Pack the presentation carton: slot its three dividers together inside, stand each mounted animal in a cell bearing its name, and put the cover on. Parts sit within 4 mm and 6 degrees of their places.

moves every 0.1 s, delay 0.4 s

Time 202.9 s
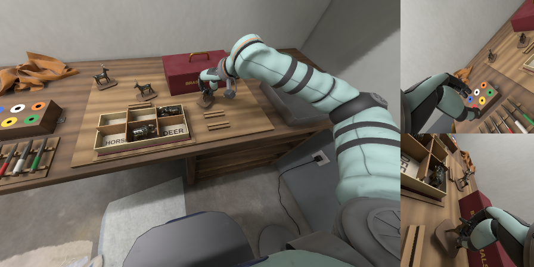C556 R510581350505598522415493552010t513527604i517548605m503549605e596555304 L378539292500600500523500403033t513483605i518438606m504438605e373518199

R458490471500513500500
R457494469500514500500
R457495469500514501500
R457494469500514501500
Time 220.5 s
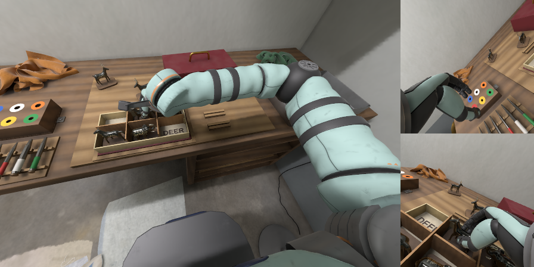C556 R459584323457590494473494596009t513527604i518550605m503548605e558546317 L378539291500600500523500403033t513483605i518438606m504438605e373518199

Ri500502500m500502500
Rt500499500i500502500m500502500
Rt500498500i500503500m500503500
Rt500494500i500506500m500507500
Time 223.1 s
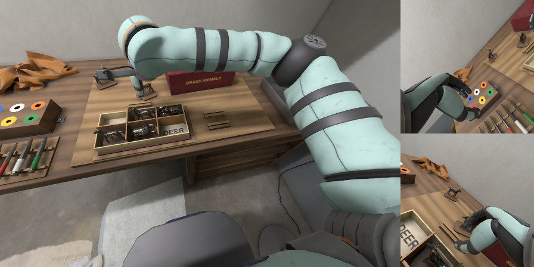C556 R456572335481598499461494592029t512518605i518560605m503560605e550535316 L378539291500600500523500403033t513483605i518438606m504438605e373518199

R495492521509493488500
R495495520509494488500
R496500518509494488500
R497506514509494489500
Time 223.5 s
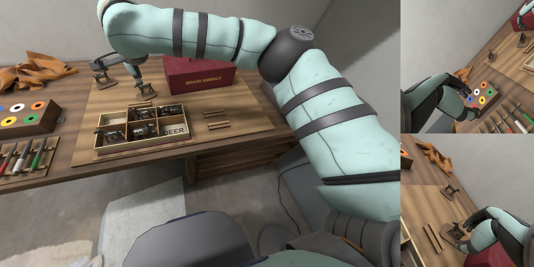C556 R454569345502600508451494587029t512518605i518560605m503560605e541531314 L378539291500600500523500403033t513483605i518438606m504438605e374518199

R498512508507496492500
R499514503505497494500
R501508500503498497500
hold
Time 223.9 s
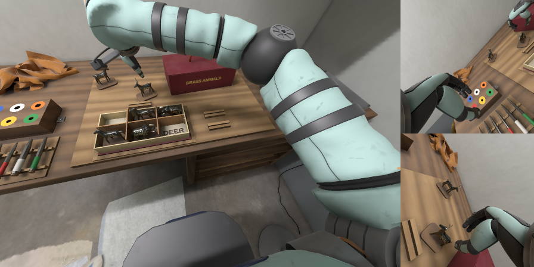C556 R452568355520596521442494581029t512518605i518560605m503560605e532531311 L379539291500600500523500403033t513483605i518438606m504438605e374518199

hold
hold
R502507498501501500500
R502516498
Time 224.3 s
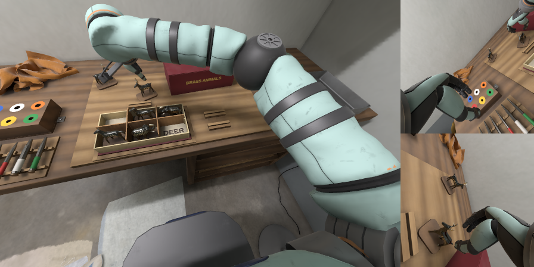C556 R452573356526592528438494578029t512518605i518560605m503560605e529533310 L379539291500600500523500403033t513483605i518438606m504438605e374518199

R502520498
R502520498
R501518499
R501514499
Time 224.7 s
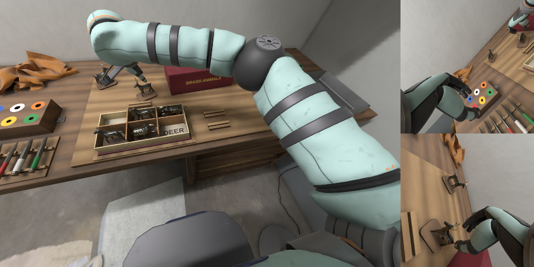C556 R452576356526592529438493579029t512518605i518560605m503560605e529534311 L379539291500600500523500403033t513483605i518438606m504438605e374518199

R502507499
R502502499
hold
hold
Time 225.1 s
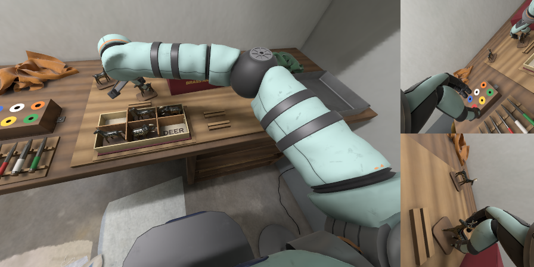C556 R452585356526592529439493579029t512518605i518560605m503560605e529539311 L379539291500600500523500403033t513483605i518438606m504438605e374518199

Rt500503500i500497500m500497500
Rt500506500i500495500m500495500
Rm500495500
Rt500505500i500495500m500495500
Rt500504500i500495500m500495500
Rt500504500i500495500m500495500
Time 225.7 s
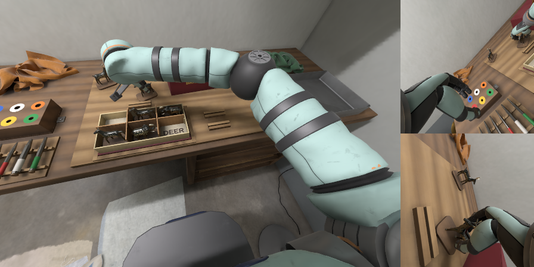C556 R452586356526592529439493579029t512519605i518559605m503560605e529540311 L379539291500600500523500403033t513483605i518438606m504438605e374518199

Rt500504500i500495500m500494500
Rt500505500i500495500m500494500
Rt500503500i500495500m500499500
Rt500500499i500494500
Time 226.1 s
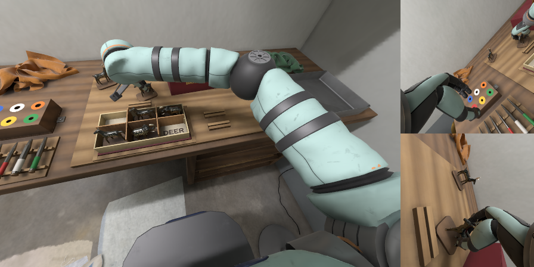C556 R452586356526592529439493579016t512525605i518553605m503554605e529540311 L379539291500600500523500403033t513483605i518438606m504438605e374518199

Rt500503499i500498499m500497499
Rt501508498i500497498m500495498
Rt501513496i499495497m500494498
Rt501514496i499494498
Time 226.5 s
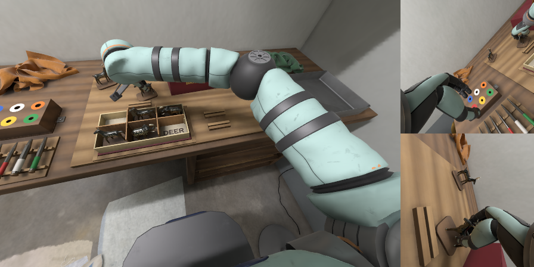C556 R452586356526592529439493579009t513528605i518548606m503549606e529540311 L379539291500600500523500403033t513483605i518438606m504438605e374518199

R501496499t501512496
R501486499i500493498e497492498
R502475498i500493497m501495498e498485498
R505463493501502500500t500511497
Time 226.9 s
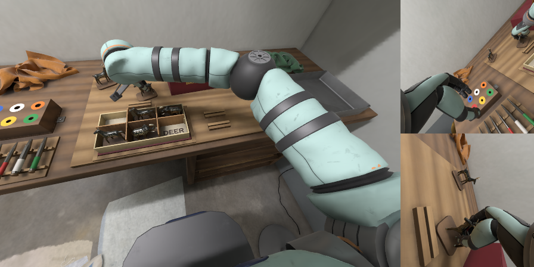C556 R452586356526592529439493579007t513529604i518547605m503549606e529540311 L379539291500600500523500403033t513483605i518438606m504438605e374518199

R510457487500504500500
R519464475500507500500
R527476464500510500500
R531484458500511500500
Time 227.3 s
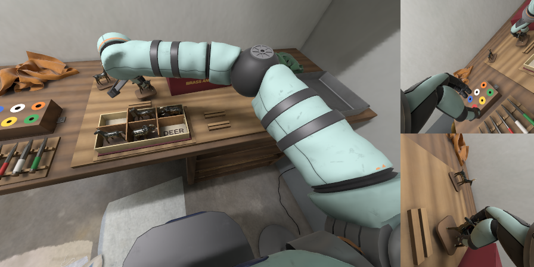C556 R452581356526592529438493579005t513530604i518547605m503548606e529537311 L379539291500600500523500403033t513483605i518438606m504438605e374518199

R532489456499512500500e515472496
R533492456499513500500e511467492
R533492456499513499500
R533493455499513499500
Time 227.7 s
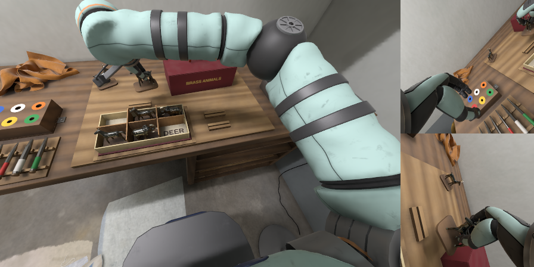C556 R459567346529592527447492584005t513530605i518546605m504548606e535526311 L379539292500600500523500403033t513483605i518438606m504438605e374519199

R531496457499512500500
R523507470499509500500
R514518483499506499500
R507519492
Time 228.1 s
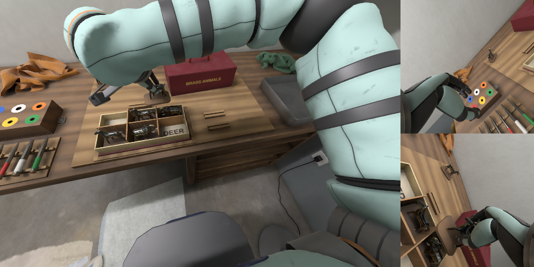C556 R473564327532592521462492592005t513530605i518546605m504548606e541512308 L378539292500600500523500403033t513483605i518438606m504438605e373519199

R502513497
R501506499499500500500
hold
R502498498
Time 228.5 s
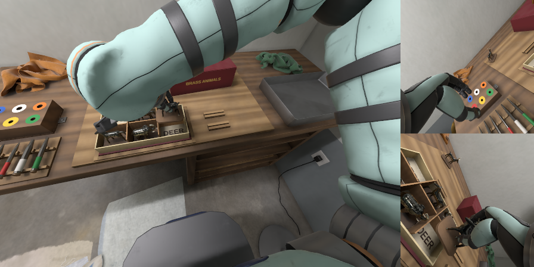C556 R483568314534592517475492596005t513530605i518546605m504548606e542503304 L378539292500600500523500403033t513483605i518438606m504438605e373519200

hold
hold
R501500499501497499500e502508505
R502502499501494499500e503510506
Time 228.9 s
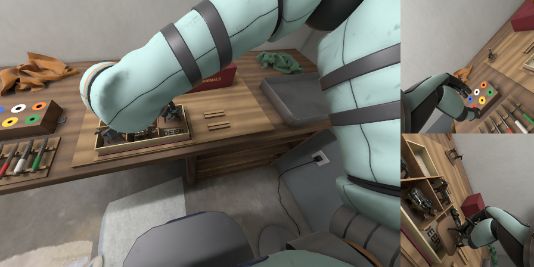C556 R483572313535592516475493597005t513530605i518546605m504548606e541505304 L378539292500600500523500403033t513483605i518438606m504438605e374519199

R502507499501495499500
R502513499501497500500
R501518498500498500500
R501519499
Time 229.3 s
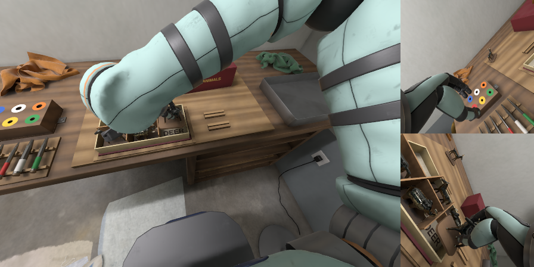C556 R483572313535592517473493596005t513530605i518546605m504548606e541506305 L378539292500600500523500403033t513483605i518438606m504438605e373519199

R501517499
R501514499
R502510499
R502506499e498510503
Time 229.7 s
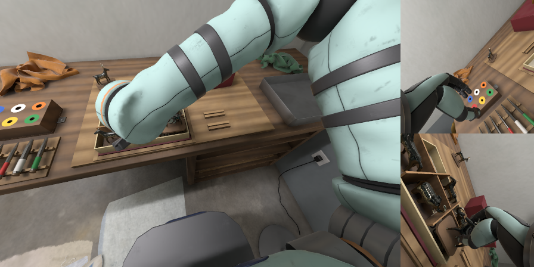C556 R483578313535592519468492594005t513530605i518546605m504548606e540510307 L378539292500600500523500403033t513483605i518438606m504438605e373519199

R501503499e499508503
Re500505502
hold
Ri499496499m500495498
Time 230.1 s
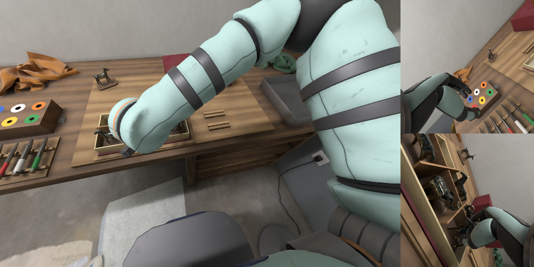C556 R484585313535592519468493594005t513530605i518546605m504548606e539514308 L378539292500600500523500403033t513483605i518438606m504438605e374519199

hold
hold
hold
hold
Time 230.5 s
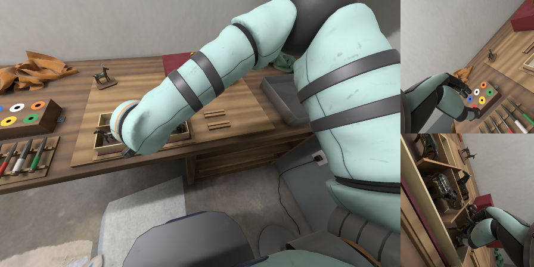C556 R484586313535592519468493594004t513530605i518545605m504548605e538515309 L378539291500600500523500403033t513483605i518438606m504438605e373518199

hold
R501499499t500505498i500498499m500498499 L505503509500498500500t500497500i500503500m500501500
Rt499500500i500499500m500499500 L509508521501497500500t500492499i500506499m500502500
Rt500499500i500501500m500501500 L513512532501495501500t500497500i500503500m500501500
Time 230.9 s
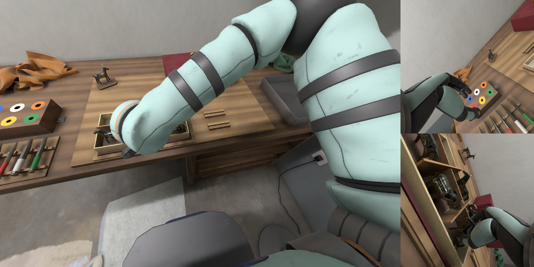C556 R484586313535592519468493594004t513531605i517546605m504547605e539515309 L378539291500600500523500403033t513483605i518438606m504438605e374519199

Rt500498500i500502500m500502500 L516515539501493501500t500501500i500499500
Rt500498500i500503500m500503500 L517517543502493501500t500503500
R501497499t500497500i500504500m500504500 L518518544502493501500i500498500
R501487498t500493500i500509500m500509500 L518518544502493501500
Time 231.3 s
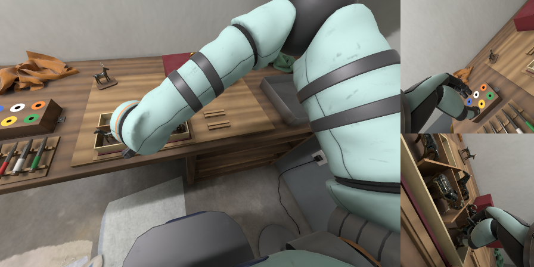C556 R483586313535592519468493594005t513529605i517546605m504547606e538515309 L381542298500600500526500404026t513479604i518442605m504439605e372520204

R503478499t500494500m500509500 L518518544502493501500
R515473503499501501500m500506500 L518518543502493501500
R528472507499501503500i500503500m500502500 L518517544502493501500
R540475510498501504500 L518517545502492501500
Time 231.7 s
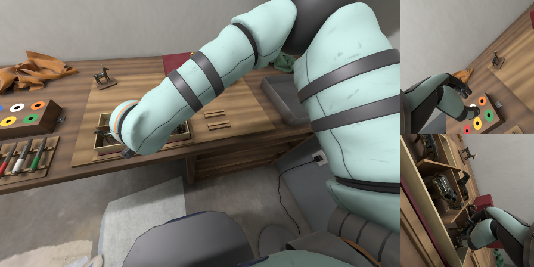C556 R483585313535592519468493594011t513527605i517549605m504551605e538515308 L388550317499600501537502407029t513481604i518440605m504440605e370527225

R547478512497501505500e563502501 L518518544502492501500e524510543
R548479513497501505500e567508497 L518518544502493501500
R548480513497502505500 L517517543502493501500
R548480513497502505500 L516518542502493501500
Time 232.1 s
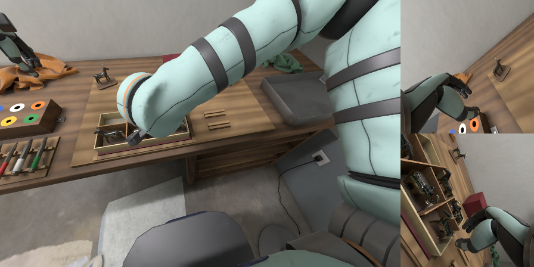C556 R492574315532593518468493595023t513522605i517557605m504558605e549508307 L395559337499600503547503412029t513481604i518440605m504440605e376534246

R548479513498501504500 L515516541502493502500
R548479512498501504500 L512513532502494502500
R548479512497502505500 L509508522502496501500
R548479512497502505500 L504504510
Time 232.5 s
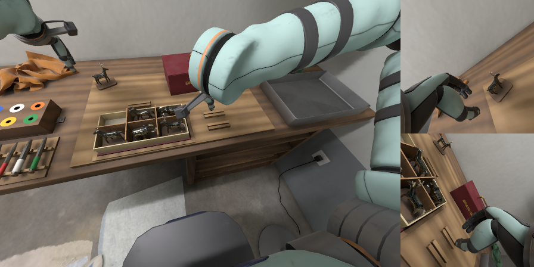C556 R512566321524596513471495596024t513521605i517557605m504558605e577510305 L402567357498600504556504418029t513482604i518440605m504440605e387538264

R547479513498501504500
R546479513498501504500
R547479513498501505500
R547480513498501505500
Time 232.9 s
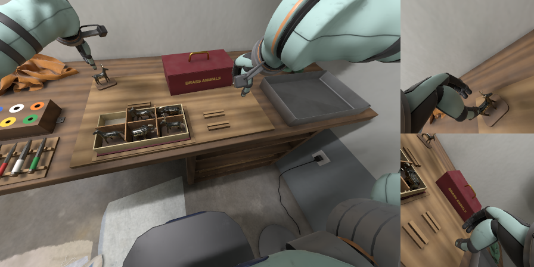C556 R533557326517598508473497596024t513521605i517557605m504558605e603514291 L407573370496600505562506422029t513482604i518440605m504440605e401541277

R547480512498501505500
R546480512497502504500
R543480511498501504500
R534484509499501503500
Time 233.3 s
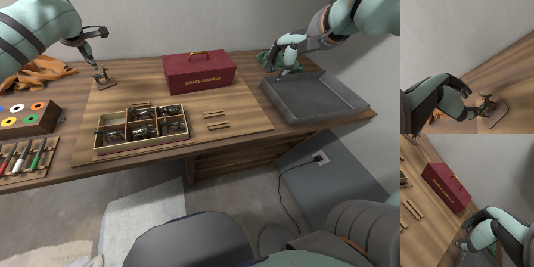C556 R554549332509599505474498597024t513521605i517557605m504558605e619518273 L407573370496600505562507422029t513482604i518440605m504440605e402542277

R524489506499501502500
R512494502
R503497500
hold
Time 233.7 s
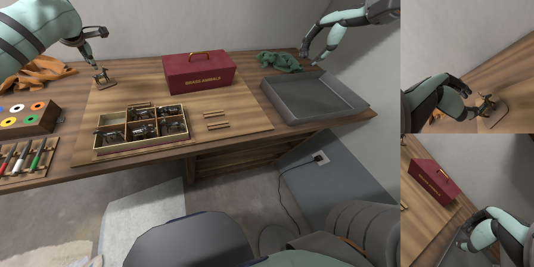C556 R573541338501600501476499597024t513521605i517557605m504558605e624520262 L407573370495600505562507422029t513482604i518440605m504440605e402542277

hold
hold
R499498498
R498498498 L499498498
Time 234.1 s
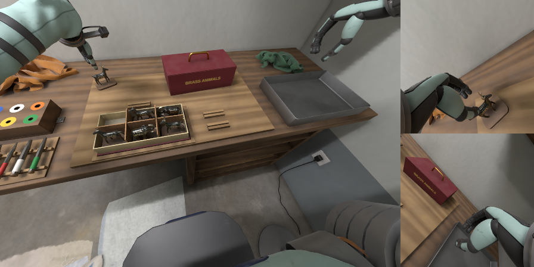C556 R578539339500600500477500597024t513521605i517557605m504558605e625520260 L407573370495600505562507422029t513482604i518440605m504440605e402542277

R497497498
hold
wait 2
L499506498
L498515499
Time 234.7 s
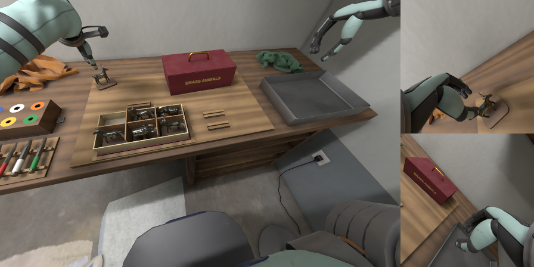C556 R577539339500600500477500597024t513521605i517557605m504558605e624520260 L406573370495600505562507422029t513482604i518440605m504440605e402542277

L498519499
L499519498
L500518498
L500515498
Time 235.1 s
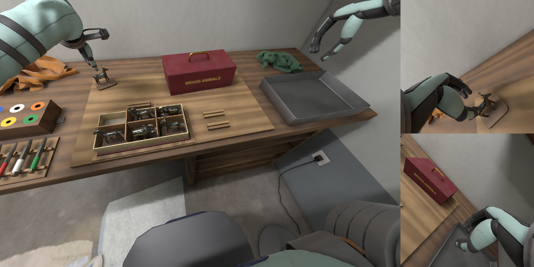C556 R577539339500600500477500597024t513521605i517557605m504558605e624520260 L406575370495600505562507422029t513482604i518440605m504440605e402542277

L499508498
hold
hold
hold
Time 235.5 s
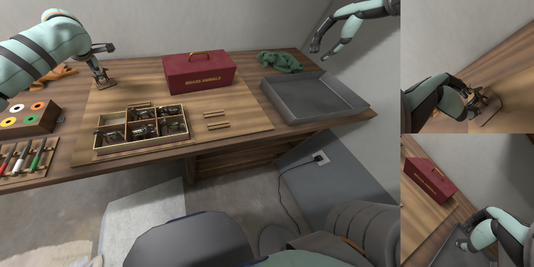C556 R577539339500600500477500597024t513521605i517557605m504558605e624520260 L406584370495600505562507422029t513482604i518440605m504440605e401547277

Lt500495500i500505500m500505500
hold
Li500505500m500505500
Lt500496500i500506500m500505500
Lt500497500i500506500m500505500
Lt500497500i500506500m500505500
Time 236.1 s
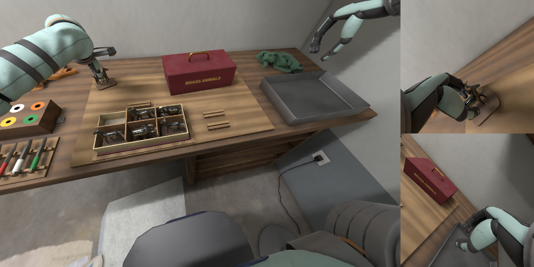C556 R577539339500600500477500597024t513521605i517557605m504558605e624520260 L406586370495600505562507422028t513481604i518440605m504440605e401548277

Lt500496500i500506500m500505500
Lt500496500i500506500m500505500
Lt500501500i500503500m500505500
Lt500497499i500503498m500501499
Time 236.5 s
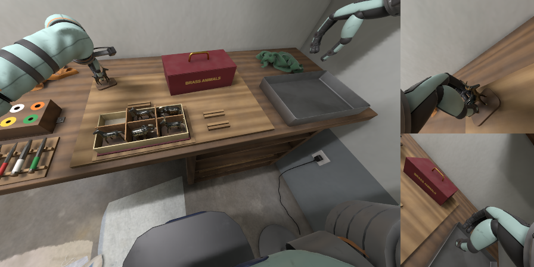C556 R577539339500600500477500597024t513521605i517557605m504558605e624520260 L406586370495600505562507422016t513476604i518447606m504447605e401548277

Lt501492498i500505498
Lt501487496i499506497m500501498
L500493498
L501483497i499508498m500504499
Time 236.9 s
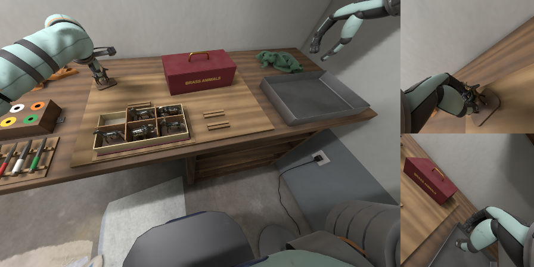C556 R577539339500600500477500597024t513521605i517557605m504558605e624520260 L406586370495600505562507422010t513475605i518452606m504452606e401548277

L506478488500502499500i500508497
L514480471500506499500e478490484
L520483459500509500500
L523485455500510500500
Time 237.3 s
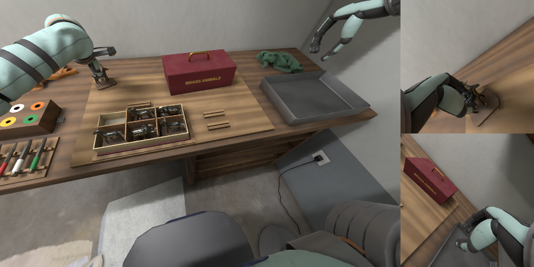C556 R577539339500600500477500597024t513521605i517557605m504558605e625520260 L406585370495600505562507422008t513472604i517452605m504451605e401548277

L524486455499511500500
L524486455499511499500
L524486454499511499500
L524486454499511500500
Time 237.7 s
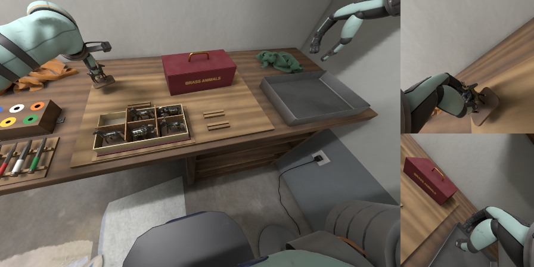C556 R577539339500600500477500597024t513521605i517557605m504558605e624520260 L412577360496600506556508417006t513472604i518454605m503452605e392544270

L524486454499511500500
L524487454499511499500
L521491460499509499500
L516500470499507500500
